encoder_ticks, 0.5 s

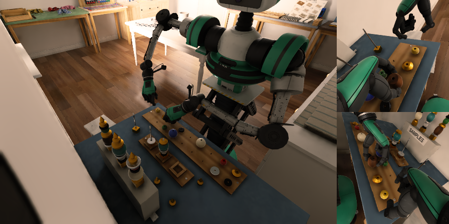R joints 41 99 -71 125 120 -28 -41, 314 -268 75, -15 21 -96, 72 69 4, 29, tips 16 16 107, 16 78 107, 6 43 74, -10 40 66, -21 39 60. L joints 42 25 -77 116 26 -63 52, 316 -119 45, -17 -21 -96, -79 61 0, 34, tips 15 -19 124, 24 -68 125, 6 -68 125, -10 -41 58, -21 -40 52. Torso joints 294. Base. Camera 797 381 702, -50 -56 -66, -75 66 1
2516,3170,1239,3471,3411,1726,1578,29,16,16,107,16,78,107,6,43,74,-10,40,66,-21,39,60,2527,2333,1177,3371,2345,1335,2639,34,15,-19,124,24,-68,125,6,-68,125,-10,-41,58,-21,-40,52,294,0,0,2048

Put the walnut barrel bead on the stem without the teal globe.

2517,3171,1240,3472,3411,1726,1578,29,16,16,107,16,78,107,6,43,74,-10,40,65,-22,39,60,2613,2333,1290,3385,2412,1203,2720,19,16,-34,121,23,-60,123,6,-60,123,-10,-42,56,-21,-41,51,294,0,0,2048
